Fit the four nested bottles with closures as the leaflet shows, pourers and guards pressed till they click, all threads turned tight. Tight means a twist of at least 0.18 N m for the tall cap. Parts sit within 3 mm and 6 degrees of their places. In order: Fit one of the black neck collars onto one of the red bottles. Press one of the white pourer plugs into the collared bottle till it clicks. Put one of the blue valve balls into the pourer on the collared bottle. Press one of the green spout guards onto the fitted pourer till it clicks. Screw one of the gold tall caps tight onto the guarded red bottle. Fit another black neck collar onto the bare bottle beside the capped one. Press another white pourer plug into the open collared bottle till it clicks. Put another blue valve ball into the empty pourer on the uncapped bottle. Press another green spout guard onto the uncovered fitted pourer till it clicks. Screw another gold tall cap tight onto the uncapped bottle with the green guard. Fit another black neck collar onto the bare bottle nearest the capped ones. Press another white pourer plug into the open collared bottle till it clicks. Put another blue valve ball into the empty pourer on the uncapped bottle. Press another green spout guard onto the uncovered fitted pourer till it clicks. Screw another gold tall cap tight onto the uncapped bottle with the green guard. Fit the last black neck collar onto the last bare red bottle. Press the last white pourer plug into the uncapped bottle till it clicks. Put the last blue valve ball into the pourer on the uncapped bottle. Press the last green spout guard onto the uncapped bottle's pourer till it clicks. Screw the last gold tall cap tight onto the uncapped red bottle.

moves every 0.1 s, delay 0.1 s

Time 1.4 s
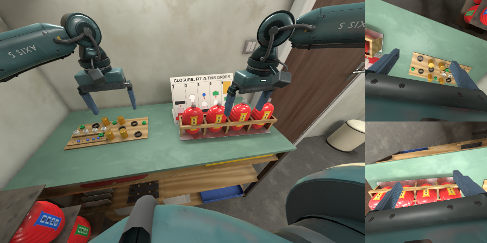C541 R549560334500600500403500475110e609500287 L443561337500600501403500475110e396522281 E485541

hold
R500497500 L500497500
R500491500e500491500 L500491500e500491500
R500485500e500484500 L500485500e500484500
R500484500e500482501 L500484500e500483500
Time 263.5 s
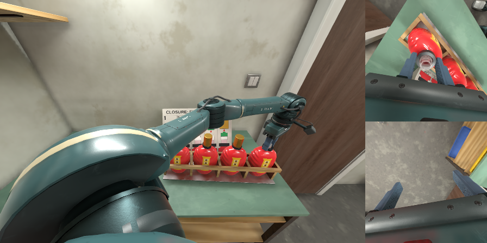C533 R613564217500600501445500583110e589502146 L597598353500600500414500449040e523547339 E556532

hold
L500500500500500500512
hold
hold
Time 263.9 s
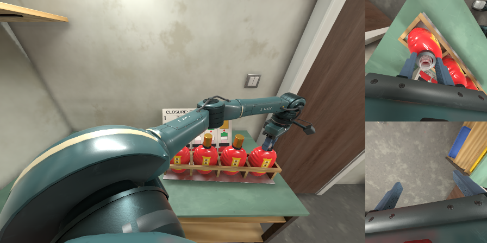C533 R613564217500600501445500583110e589502146 L596598353500600500414500449045e522547339 E556532

hold
L500497500
L500482500
L498466501500500500485
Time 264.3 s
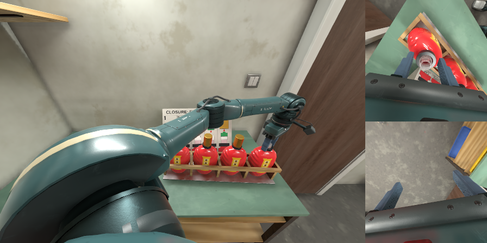C533 R613564217500600501445500583110e589502146 L596598353500600500414500449052e522547339 E556532

L485461502500499500500
L469465503
L457471505501498500500
L451476506501498501500
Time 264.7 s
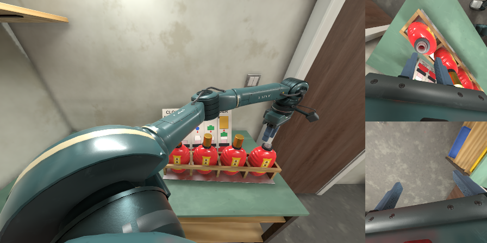C533 R613564217500600501445500583110e589502146 L588582354500600501415501448037e512540347 E556532

L448481506501497501500
L446484506501497501500e451491519
Re500500500 L444489506501497502500e448490516
L444491506500497502500e449495512
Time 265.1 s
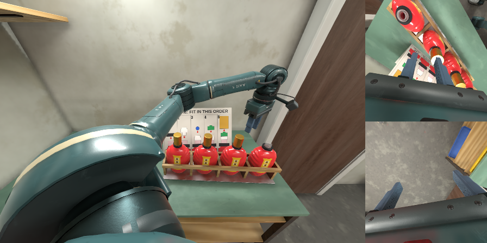C533 R613563217500600501445500583110e589501146 L566573357500600503417502444037e491536355 E556532

L444494506500497502500e449498508
L443498507501497502500
L443499507
L443499506501498501500
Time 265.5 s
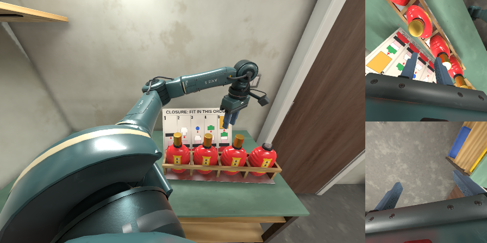C533 R613564217500600501445500583110e589502146 L542572359498600505419501441037e468537357 E556532

L444501506501497501500
L444503506501497502500
L444505507501497502500
L444506507501497502500
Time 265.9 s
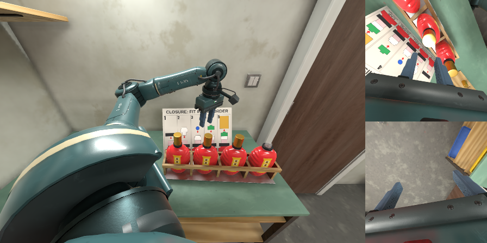C533 R613564217500600501445500583110e589502146 L519573362496600507422501438037e446540353 E556532

L445507506501497501500
L445509506501497501500
L445510506501497502500
L445511506
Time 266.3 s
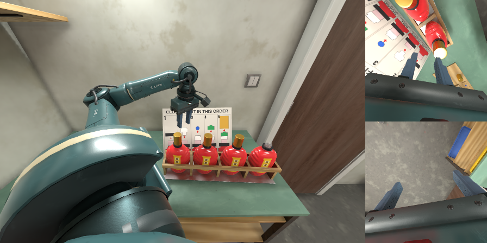C533 R613564217500600501445500583110e589502146 L495576365495600508424501435037e426542342 E556532

L445512506501498502500
L446513506501497501500
L446514507501497501500
L447514506501497501500
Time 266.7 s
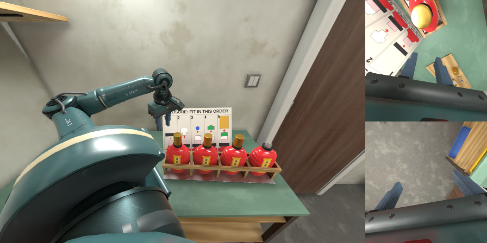C533 R613564217500600501445500583110e589502146 L472581367493599509427501432037e410543326 E556532

L446515506501497502500
L447516506501497502500
L447518507501497502500
L448519506501497501500
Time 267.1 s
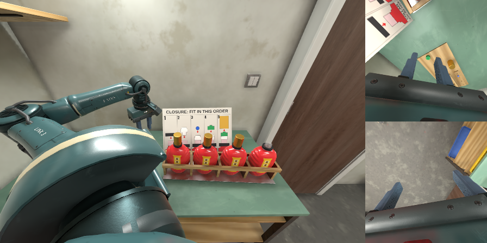C533 R613564217500600501445500583110e589502146 L450588370490599510430500429037e401542311 E556532

L448519506502497501500e489502471
L448519506502497501500e491504475
L448521506501498502500e493504479
Re501501500 L448522506501498502500e496505483
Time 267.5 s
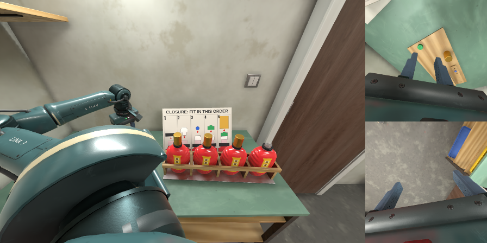C533 R613564217500600501445500583110e589502146 L427597373488599512433501426037e397543300 E556532

L449522506501497502500e497505487
L450522505501497501500e498505490
L450524505501497501500e499506494
L450524506502497501500e500510497
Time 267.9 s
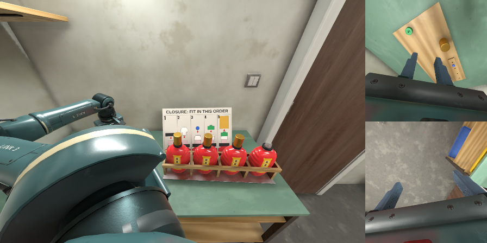C533 R613564217500600501445500583110e589502146 L406606375486598512435500424037e396545295 E556532

L450525506502497502500e501511501
L450526506501497502500e502512504
L452527506501498502500
L453527506501498501500
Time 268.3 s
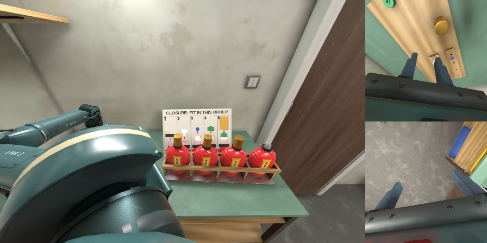C533 R613565217500600500445500583110e589503146 L385618377483598513439500421037e397552297 E556532

L456525505501497501500
L461522505502497502500
L469518504
L479513503501498501500e505512511
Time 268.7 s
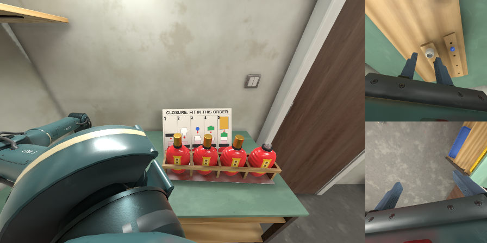C533 R614565217500600501445500583110e589502146 L367629379481597514442500419037e399556303 E556532

L489506503
hold
hold
L501500500
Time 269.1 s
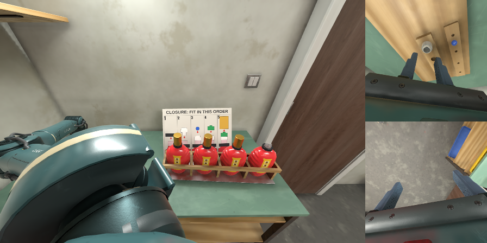C533 R613564217500600501445500583110e589502146 L362631380481597514443500418037e400558304 E556532

L500502500
L500510500
L500517501
L500520501
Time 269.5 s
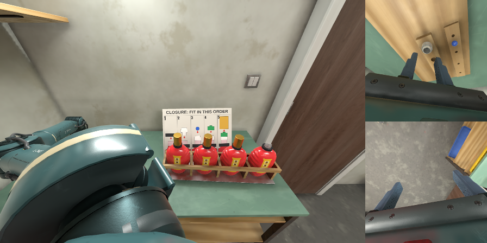C533 R613564217500600501445500583110e589502146 L362633380481597514443500418037e401560305 E556532

L501518501
L500513500
L500509499
L500505499
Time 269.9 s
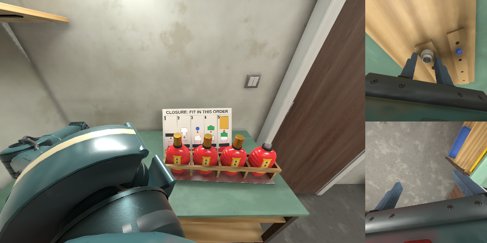C533 R613564217500600501445500583110e589502146 L362640380480597514443500418037e402563307 E556532

L500503500
hold
hold
L500500500500500500484
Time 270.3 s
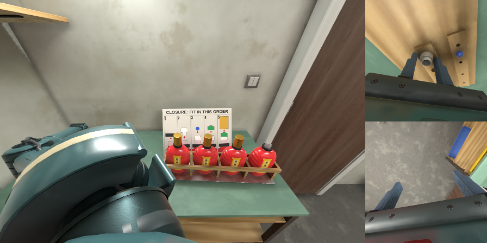C533 R613564217500600501445500583110e589502146 L362641380480597514443500418037e402563307 E556532

hold
hold
hold
hold
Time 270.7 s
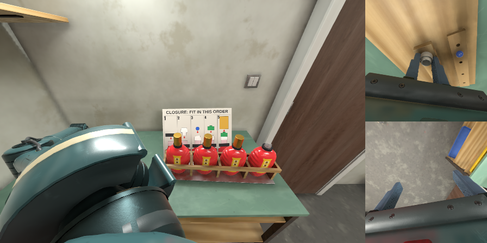C533 R613564217500600501445500583110e589502146 L363641380480597514443500418025e402563307 E556532

hold
L500488500
L502475500
L512465498500501500500e490482485
L524462497500503500500e489481481
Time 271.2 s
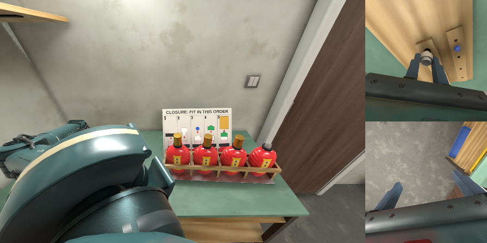C533 R613564217500600500445500583110e589502146 L364632380480597514442500418025e400558304 E556532

L532460497500504500500e490478480
L537460496500505500500e492477483
L541462495500505500500e494480484
Re500498500 L543465495500505499500e496484487
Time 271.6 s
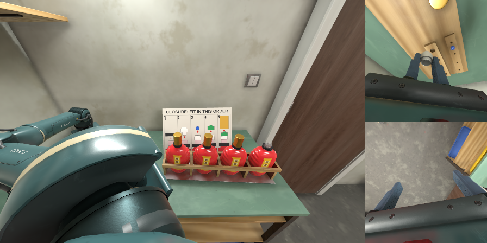C533 R613564217500600501445500583110e589502146 L379615378481597516437500422025e396548296 E556532

L545468495499506499500e498488492
L546469496499506500500
L547473495500505500500
L549474495500505499500
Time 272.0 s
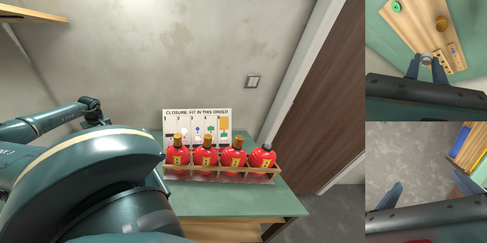C533 R614565217500600500445500583110e589502146 L399603376482597517431500428025e396543293 E556532

L550475495500506499500e501492504
L551477495499506499500e502497510
L551479495499505500500
L552480495500505500500
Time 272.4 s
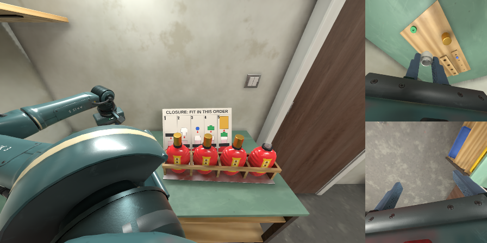C533 R614564217500600501445500583110e589502146 L420592374484597518425500433025e396540296 E556532

L552482494500506500500
L552483494500506499500e508499525
L553484495500505499500e509500528
L554485495500505499500e512499532
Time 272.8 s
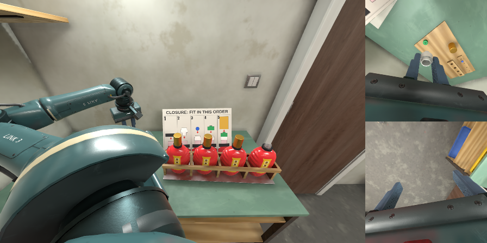C533 R613564217500600501445500583110e589502146 L442584371486597520420501439025e399538306 E556532

L554486494500506500500e516501537
L554487494500506500500
L554488495500505500500
L554491494499505500500
